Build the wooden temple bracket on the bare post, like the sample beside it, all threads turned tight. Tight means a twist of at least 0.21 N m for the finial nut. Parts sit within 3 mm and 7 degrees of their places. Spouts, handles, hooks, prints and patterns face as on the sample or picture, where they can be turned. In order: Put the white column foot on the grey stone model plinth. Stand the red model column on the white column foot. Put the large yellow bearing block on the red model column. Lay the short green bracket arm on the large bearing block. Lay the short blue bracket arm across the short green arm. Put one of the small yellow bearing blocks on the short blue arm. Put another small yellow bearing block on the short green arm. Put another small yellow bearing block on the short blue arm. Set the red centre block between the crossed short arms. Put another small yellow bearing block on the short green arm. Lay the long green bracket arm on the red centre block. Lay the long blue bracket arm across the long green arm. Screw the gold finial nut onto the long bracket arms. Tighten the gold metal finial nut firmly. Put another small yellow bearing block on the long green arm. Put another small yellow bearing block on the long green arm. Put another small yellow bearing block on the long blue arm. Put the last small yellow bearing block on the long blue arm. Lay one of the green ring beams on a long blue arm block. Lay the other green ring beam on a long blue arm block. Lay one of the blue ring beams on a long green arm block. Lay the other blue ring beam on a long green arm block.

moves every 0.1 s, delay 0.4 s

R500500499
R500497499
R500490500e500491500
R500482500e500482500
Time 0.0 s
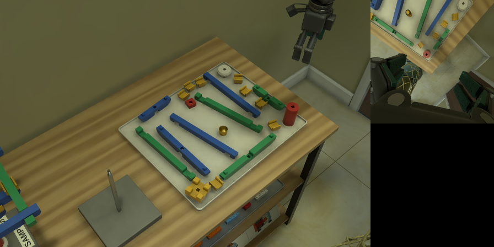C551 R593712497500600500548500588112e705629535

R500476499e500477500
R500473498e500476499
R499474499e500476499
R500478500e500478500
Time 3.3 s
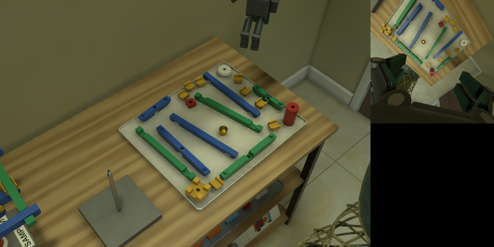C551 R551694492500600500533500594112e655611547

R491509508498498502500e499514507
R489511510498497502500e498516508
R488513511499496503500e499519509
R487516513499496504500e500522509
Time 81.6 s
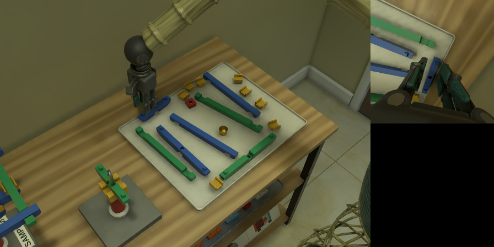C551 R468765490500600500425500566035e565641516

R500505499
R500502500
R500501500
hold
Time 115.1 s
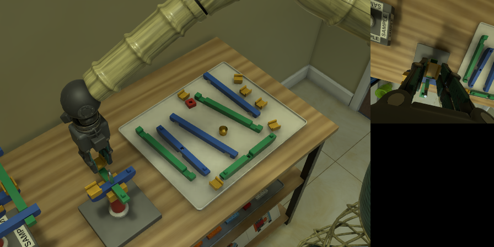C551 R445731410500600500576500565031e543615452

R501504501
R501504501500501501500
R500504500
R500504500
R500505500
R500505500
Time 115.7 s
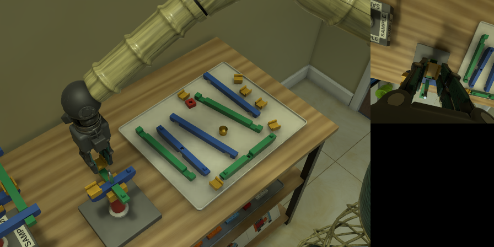C551 R445732410500600500577500564031e543616452

R500504499
R501504499
R501506499
R500507499
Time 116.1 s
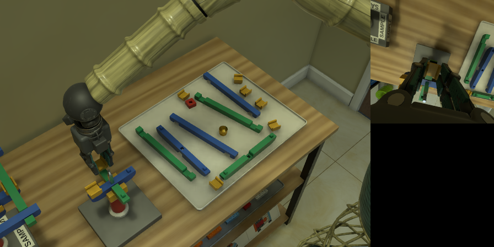C551 R445734410499600500577500564031e542616451

R500507499500500499500
hold
R501505499
hold
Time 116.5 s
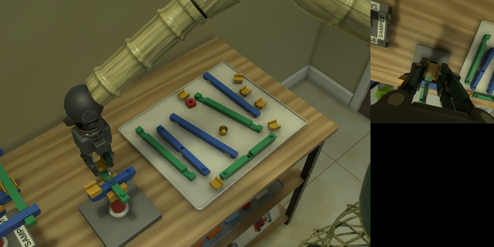C551 R445735410499600500577501564031e542617451

hold
R501502499
R501500499500500500510e500501503
R501500499500500500508
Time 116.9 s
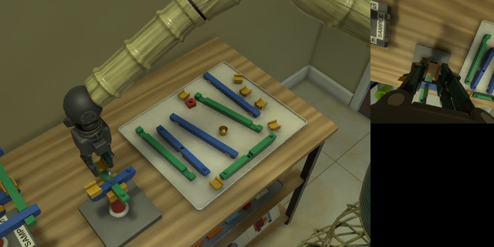C551 R445736410500600501577500564031e542618451

hold
hold
hold
hold
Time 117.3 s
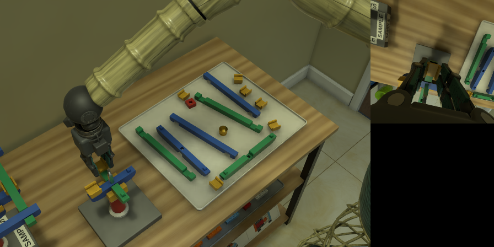C551 R445736410500600501577500564038e542618451

R500490500
R501481502500500500507
R505477508
R509482515500499500500
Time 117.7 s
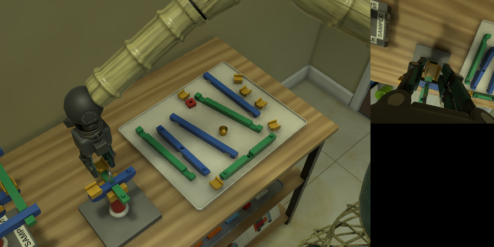C551 R445736410500600501577500564040e542618452

R513494526
R517507535500498499500e510493528
R520513541e511496534
R522516544500499500500e512497534
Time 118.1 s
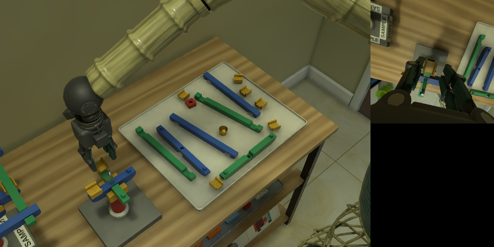C551 R446730411499600501577500564047e544613453

R523517545500498500500
R523516544
R522516543500498499500
R522518544e513502531
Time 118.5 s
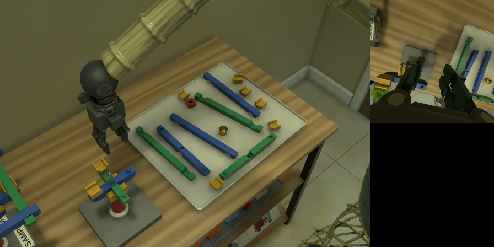C551 R454731428500600500576500565047e549609464

R523518545500498500500e514503532
R523518545500498500500e514503531
R523517544e514504529
R522517543501499500500e515505529
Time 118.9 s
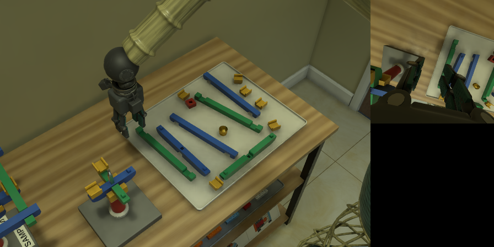C551 R464739447500600500574500568047e555608477

R522517544501498500500
R522517544500498500500
R523517544500498499500
R523517543e517509528
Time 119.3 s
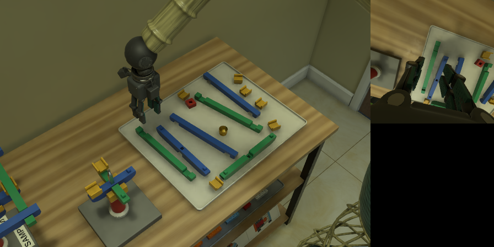C551 R473746465500600500572500569047e561609491

R522517544500499500500e518510529
R522517544500498500500e518511528
R521516542501498500500e517510524
R519514537501498500500e515510521
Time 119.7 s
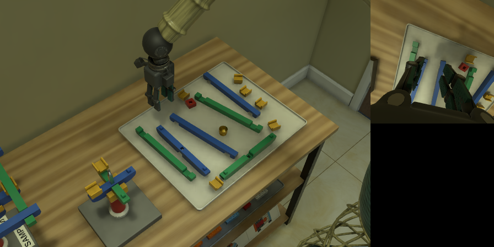C551 R484754486500600500570500571047e568612503

R516512532e513509518
R514511527e511508515
R511511521500499500500
R508512516
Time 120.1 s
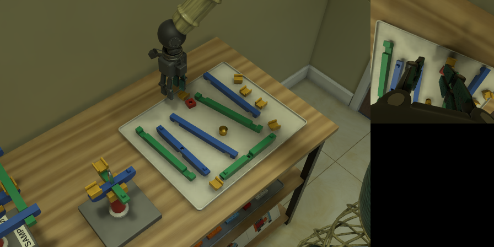C551 R493762505500600500568500573047e576617516

R505515509
R502517504
R500514501
R500510500
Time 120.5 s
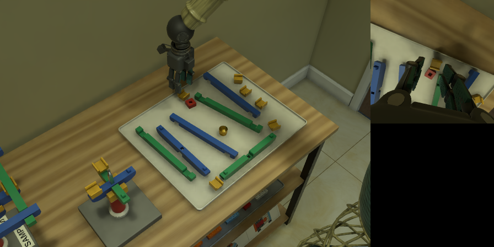C551 R498766515500600500567500574047e581621523

R500505499
R501503499
hold
hold
